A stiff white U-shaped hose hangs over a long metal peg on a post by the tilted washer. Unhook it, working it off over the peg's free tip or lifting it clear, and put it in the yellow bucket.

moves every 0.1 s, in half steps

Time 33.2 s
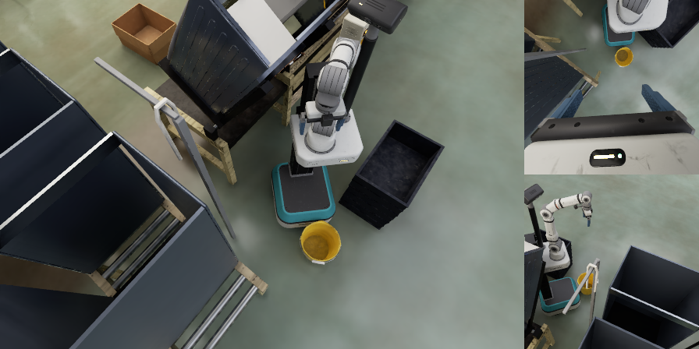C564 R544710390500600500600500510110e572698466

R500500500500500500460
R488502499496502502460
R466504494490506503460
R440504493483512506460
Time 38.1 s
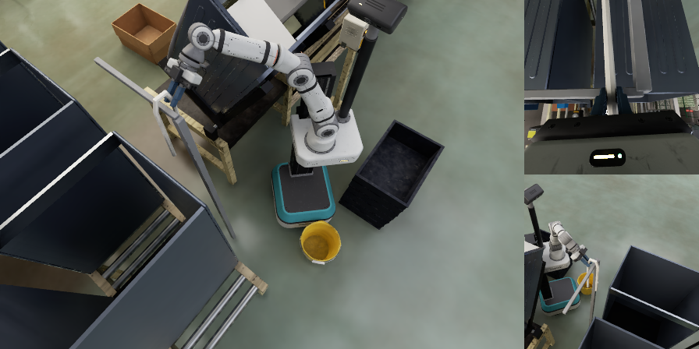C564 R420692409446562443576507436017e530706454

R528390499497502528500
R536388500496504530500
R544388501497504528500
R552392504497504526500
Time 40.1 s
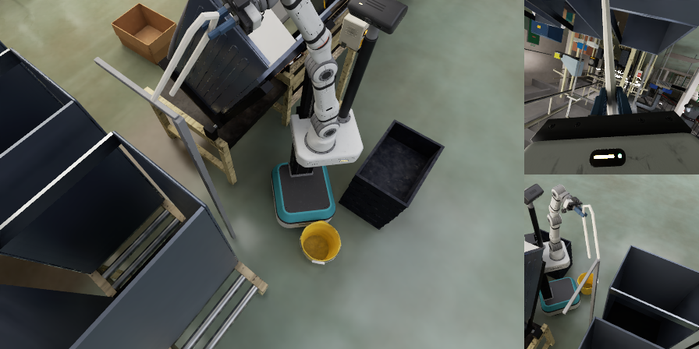C564 R463628410418519447556538427017e549700453

R502498500
hold
hold
hold
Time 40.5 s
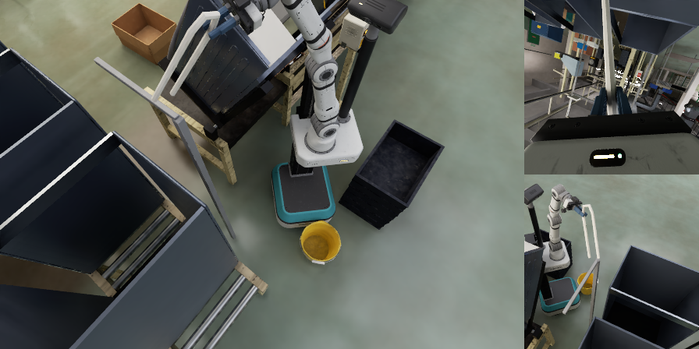C564 R463627410418519447556538427017e550700453

hold
R522510486499496494500
R547522473500492486500
R570538456501488478500
R571554446501486472500
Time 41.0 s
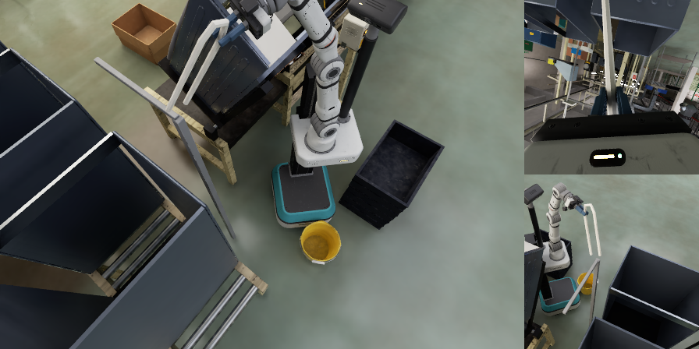C564 R471632405422526443563533430017e556699454

R558574434502484468500
R546586431504484468500
R534594430507486471500
R524598430509488473500
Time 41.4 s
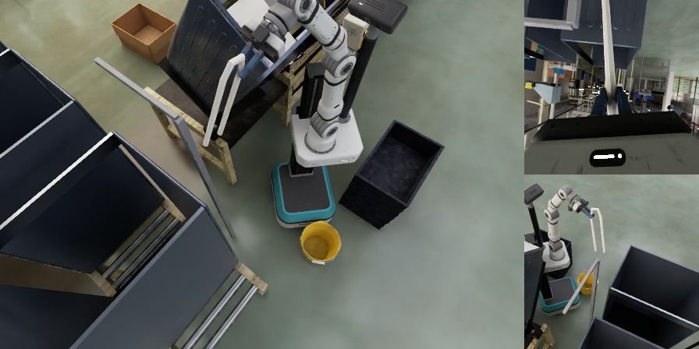C564 R481649391436543436575519437017e566698457

R516600431507490475500
R512600435507492479500
R511600437508494483500
R509600439508494485500
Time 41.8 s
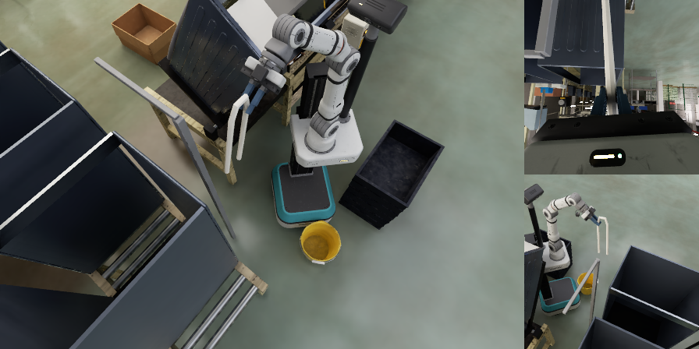C564 R484669377447556436581510443017e569698459

R507600438508494487500
R507602440508494487500
R511602445505496489500
R510602447505496491500
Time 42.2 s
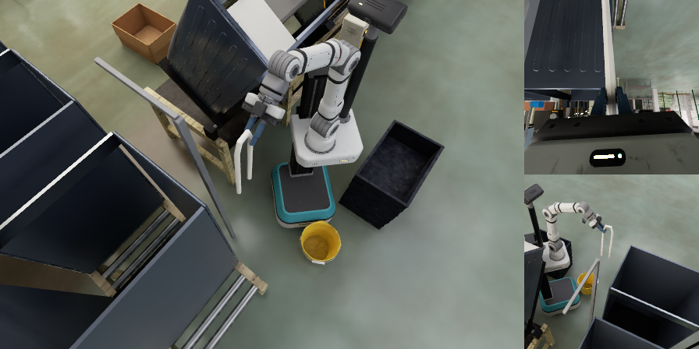C564 R486691365455563437584505446017e570698460

R512604449505496495500
R514606451505496495500
R517606456505496495500
R521606460504496496500
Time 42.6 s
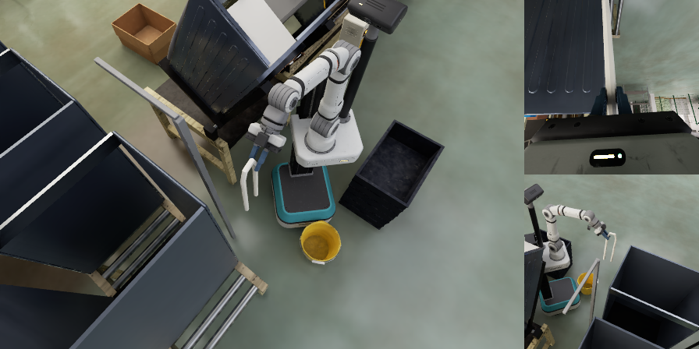C564 R488712355460567438586504448017e570698460

R523608462502496498500
R524608467502496498500
R526608469502496498500
R527610473502496498500
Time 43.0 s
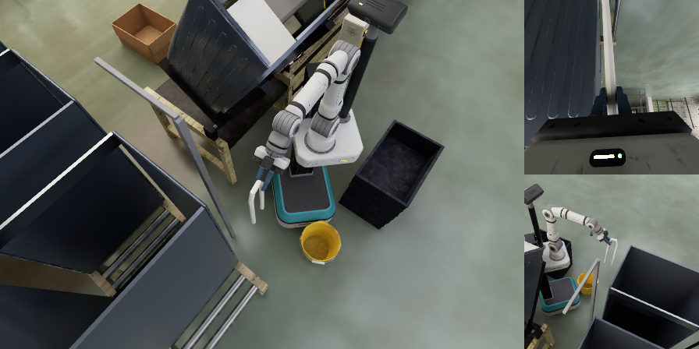C564 R493735348462569438587504451017e570698460

R531610475502496500500
R531610477500496500500
R533610480500494500500
R532612482502494500500
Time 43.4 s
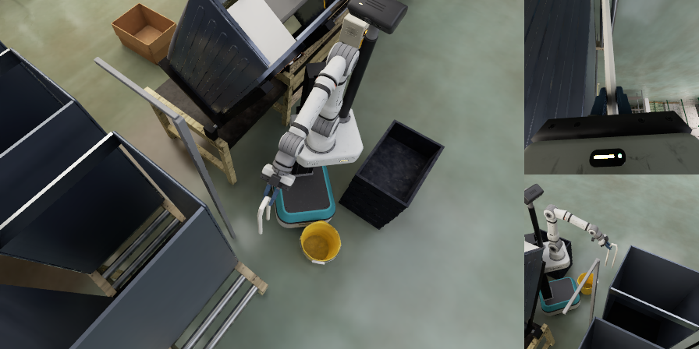C564 R500758343464569437588504454017e568698457

R532610484502494500500
R534610486502494500500
R534610488502492502500
R536610488500492502500
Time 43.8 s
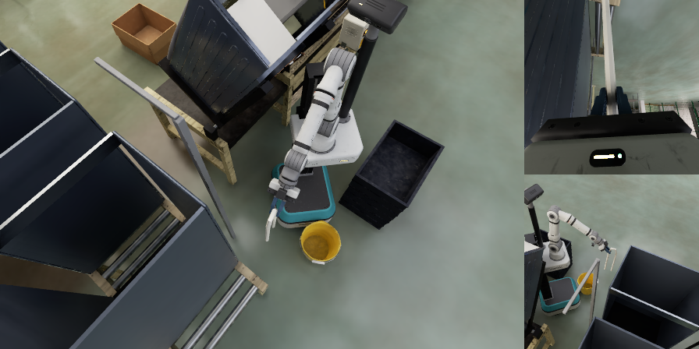C564 R506780340466569436590506458017e565698451

R535610490500490500500
R535608492502490500500
R533608494502490500500
R537610496500490500500
